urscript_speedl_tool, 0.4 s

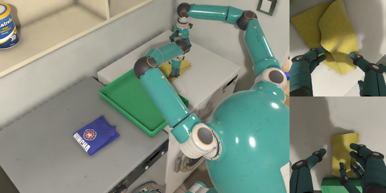R 180 909 1234, -3 100 3, 72 4 -70, 60, tips 0 -39 145, 12 38 146, -12 39 147. L 137 963 1131, -8 90 42, -17 -43 89, 60, tips 0 39 145, 12 -38 146, -12 -38 147. Base. Camera 1003, -1 72 69, 100 1 0

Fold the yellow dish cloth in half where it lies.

speedl(in_tool([0.000, 0.000, 0.000, 0.00, 0.00, 0.00]), a=5) # right
rq_move(132) # right
set_thumb([0.000, 0.000, 0.000]) # right
set_index([0.000, 0.000, 0.000]) # right
set_middle([0.000, 0.000, 0.000]) # right
speedl(in_tool([0.016, 0.031, 0.014, 0.00, 0.00, 0.00]), a=5) # left
rq_move(133) # left
set_thumb([0.000, 0.000, 0.000]) # left
set_index([0.000, 0.000, 0.000]) # left
set_middle([0.000, 0.000, 0.000]) # left
set_base([0.000, 0.000, 0.000])
